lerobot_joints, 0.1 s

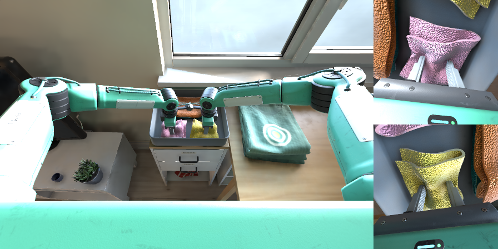R joints 81 23 -114 87 82 -63 -22, 584 -96 785, -1 0 -100, 100 -1 -1, 44. L joints 77 22 -107 87 78 -67 -21, 584 74 784, 1 0 -100, -100 1 -1, 44. Torso joints 674. Base. Head 0 54. Camera 129 0 1454, 58 0 -81, 0 -100 0
{"right_j1.pos": 81.1, "right_j2.pos": 23.1, "right_j3.pos": -113.7, "right_j4.pos": 87.2, "right_j5.pos": 82.4, "right_j6.pos": -63.0, "right_j7.pos": -21.6, "right_grip.pos": 40, "left_j1.pos": 76.7, "left_j2.pos": 22.3, "left_j3.pos": -107.4, "left_j4.pos": 86.6, "left_j5.pos": 77.5, "left_j6.pos": -66.9, "left_j7.pos": -21.4, "left_grip.pos": 40, "t1.pos": 673.6, "forward.pos": 0.0, "left.pos": 0.0, "turn_left.pos": 0.0, "pan.pos": 0.0, "tilt.pos": 54.3}

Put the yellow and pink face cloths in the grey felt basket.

{"right_j1.pos": 81.1, "right_j2.pos": 23.2, "right_j3.pos": -113.8, "right_j4.pos": 87.5, "right_j5.pos": 81.8, "right_j6.pos": -62.8, "right_j7.pos": -21.1, "right_grip.pos": 50, "left_j1.pos": 76.6, "left_j2.pos": 22.2, "left_j3.pos": -107.4, "left_j4.pos": 86.4, "left_j5.pos": 77.6, "left_j6.pos": -66.8, "left_j7.pos": -21.6, "left_grip.pos": 50, "t1.pos": 673.4, "forward.pos": 0.0, "left.pos": -0.1, "turn_left.pos": 0.0, "pan.pos": -0.1, "tilt.pos": 54.3}
